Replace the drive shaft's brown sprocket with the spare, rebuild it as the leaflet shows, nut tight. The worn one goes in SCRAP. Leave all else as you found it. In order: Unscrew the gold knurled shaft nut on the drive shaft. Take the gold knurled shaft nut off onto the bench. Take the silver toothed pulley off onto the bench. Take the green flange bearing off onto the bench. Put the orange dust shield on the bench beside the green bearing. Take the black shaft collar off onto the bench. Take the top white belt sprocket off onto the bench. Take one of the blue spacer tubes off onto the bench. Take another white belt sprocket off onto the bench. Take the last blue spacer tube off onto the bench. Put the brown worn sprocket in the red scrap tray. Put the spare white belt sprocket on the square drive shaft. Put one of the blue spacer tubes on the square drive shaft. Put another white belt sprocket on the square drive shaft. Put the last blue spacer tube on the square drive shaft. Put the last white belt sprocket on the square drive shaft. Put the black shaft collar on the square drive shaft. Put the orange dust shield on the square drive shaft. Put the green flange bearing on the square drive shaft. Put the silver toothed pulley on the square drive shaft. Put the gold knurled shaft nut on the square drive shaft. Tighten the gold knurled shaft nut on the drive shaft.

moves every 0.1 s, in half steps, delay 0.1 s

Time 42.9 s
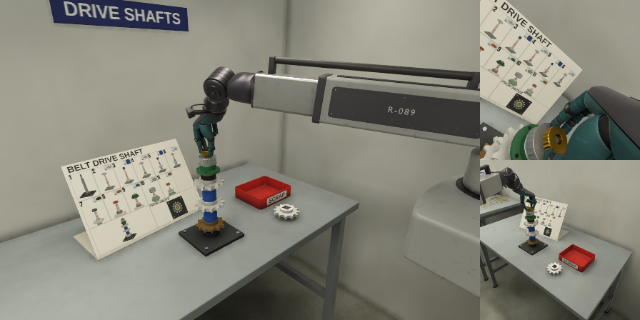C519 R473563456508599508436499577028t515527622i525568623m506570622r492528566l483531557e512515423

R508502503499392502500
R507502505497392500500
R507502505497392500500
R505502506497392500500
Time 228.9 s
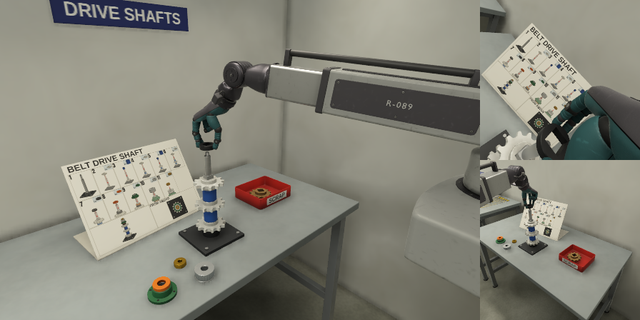C519 R473558456500600500414500551040t515517622i524573623m505573623r492528565l483530557e521511434

hold
R500512503
R499526504
R499532504
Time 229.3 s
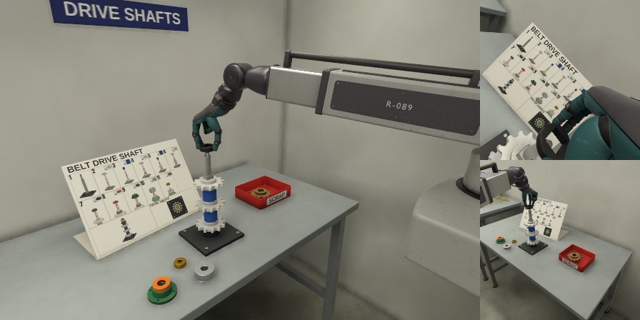C519 R473560456500600500414500551040t515517622i524573623m505573623r492528565l483530557e521512434

R500536503
R500546503
R500554503
R503556502
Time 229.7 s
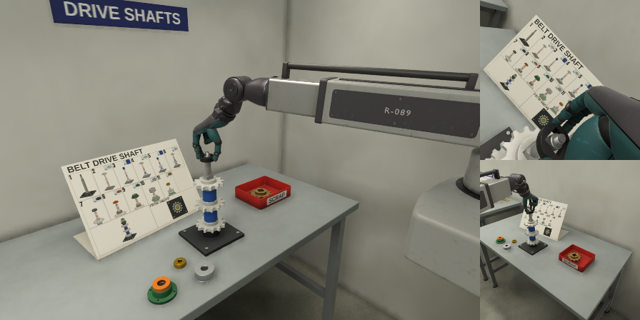C519 R473569456500600500414500551040t515517622i524573623m505573623r492528565l483530557e520519434

R502550501
R500538503
R500528503
R502524501
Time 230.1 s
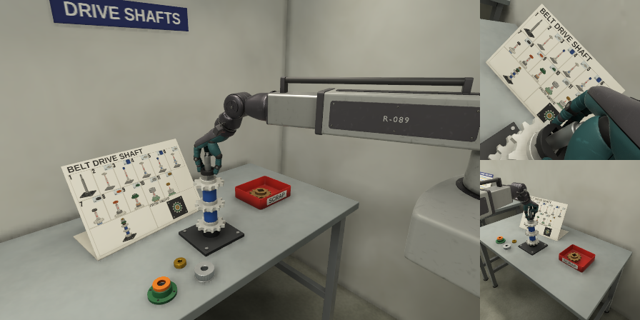C519 R473579457500600500414500551040t515517622i524573623m505573623r492528565l483530557e520528434

R502522501
hold
R500504503
hold
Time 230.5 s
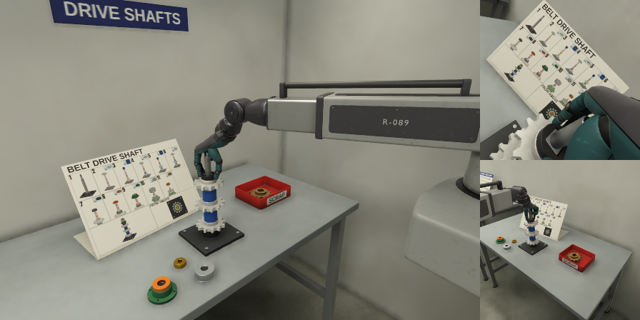C519 R473582457500600500414500551040t515517622i524573623m505573623r492528565l483530557e521531434

hold
Rt501518496i499490498m501491497
Rt500506499i500497499m500497499r500500499
Rt500499500i500501500m500501500r500500501
R502500501r499500500
Ri500501500m500501500r500500499
Rt500499500i500501500m500501500r500500499
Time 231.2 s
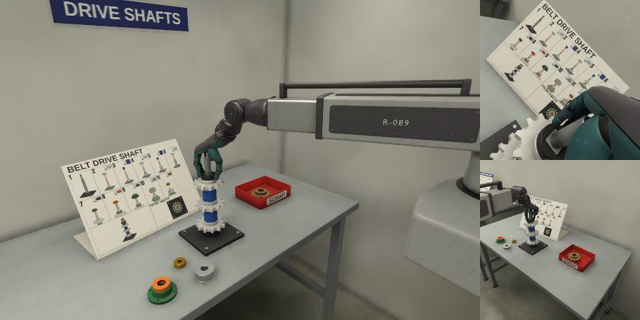C519 R473582456500600500414500551044t515515622i524574623m505575623r492528566l483530557e520531434

Rt500497500i500503500m500503500
Rt500494500i500507500m500507500r500500503l500500502
Rt500492500i500511500m500510500r499501506l500500505
Rt500494500l499501510
Rt500498500m501505500
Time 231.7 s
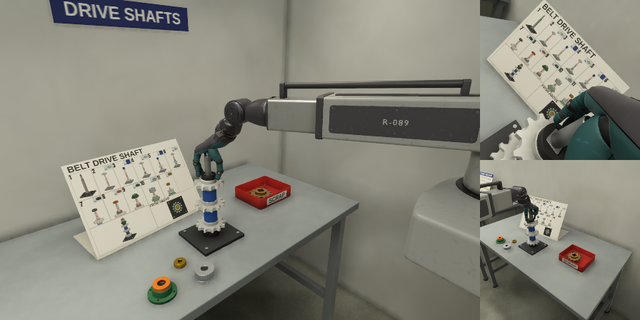C519 R473582456500600500414500551056t515510622i524581623m506581623r492528568l483530559e521531434

Rt500501500r500501503l500501505
Rt500502500r500501503
Rr500501503l501501502
Rr500501503l500501502
Rr500501503l500501502
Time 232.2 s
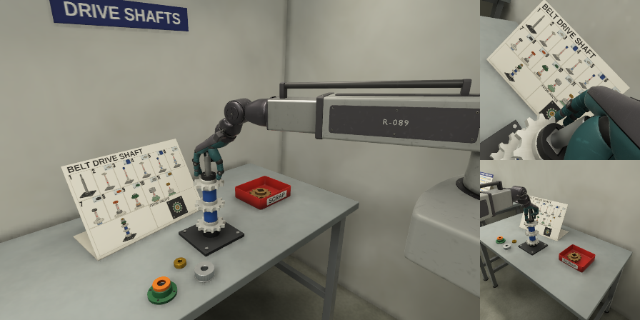C519 R473582456500600500414500551063t515509622i524587623m506586623r492531576l482532567e521531434

Rl500501502
R500496503t500502500m500498500l500500503
R500478503t500501500m500499500l500500502
R500454503t501507499i499498500m500497499r500500499l501500501
R501424498t500501500i499500500m500499500r499500500l500500501
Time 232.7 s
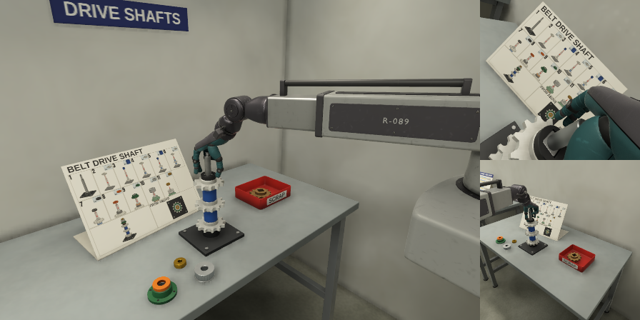C519 R473579457500600500414500551061t515510622i524587623m506585623r492531578l482532570e521530434

R497402493i500499500
R491400479t500506500i500497500m500496500r500500498l500500499
R485414462t500499500i500501500m500500501r500500499l501501500
R477452442t500499500i500501500m500499500
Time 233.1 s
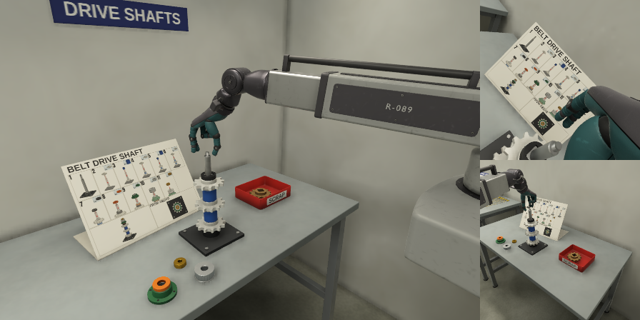C519 R471560453500600500414500551054t515514622i524584623m506582623r491531578l481532570e520514432

R472492426t500496500i500500499m500502500
R467532415i500498500
R465560411l500500501
R468580414500498500500
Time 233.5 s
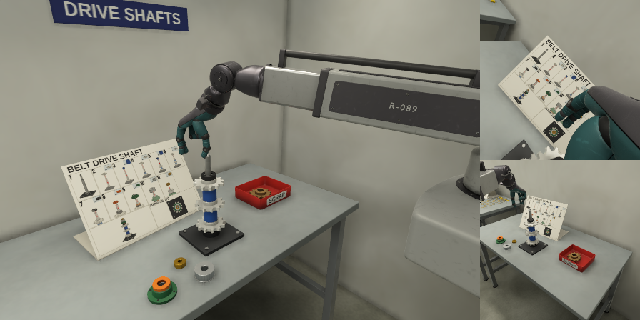C519 R465560436500600500414500551057t515512622i523584623m506584623r491531578l482533570e515511419

R470588418
R471592423
R472594426
R474596430
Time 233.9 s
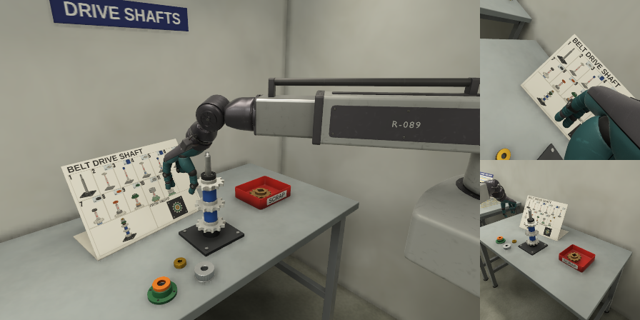C519 R458579418501600501414500550058t515511622i523584623m506584623r491531578l481532570e509527404

R474598433
R475602435
R476602437
R478598441499498502500
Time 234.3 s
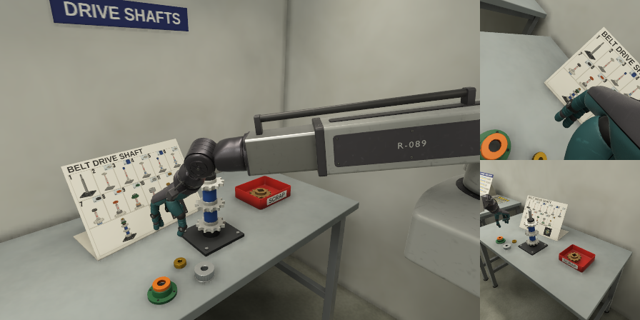C519 R453601403501600501414500550058t515511622i523584623m506584623r491531578l481532570e504545391

R481590450
R487572464
R492552477
R496526492
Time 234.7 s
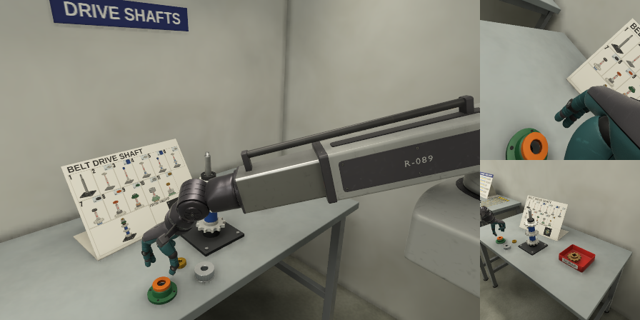C519 R449619393500600500413500550058t515511622i523584623m506584623r491531578l481532570e499561382

R500508500
hold
hold
R500516503
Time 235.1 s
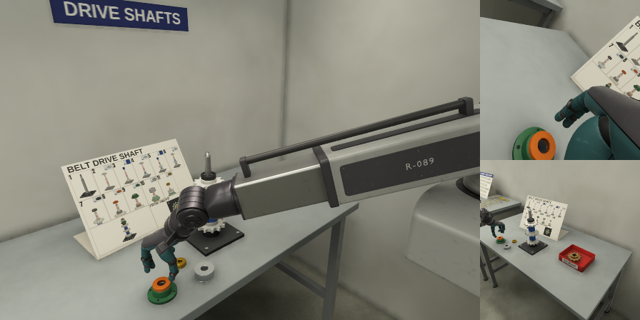C519 R449621393500600500413500550058t515511622i523584623m506584623r491531578l481532570e499564381

R499534502
R499540502
R500534503
R500518503
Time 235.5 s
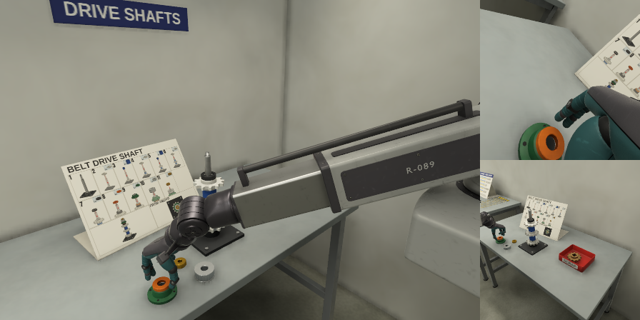C519 R449628393500600500413500550058t515511622i523584623m506584623r491531578l481532570e498569381

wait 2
Rt500501500i500501500m500498500
Rt500505500i500498500m500495500
hold
Rm500495500
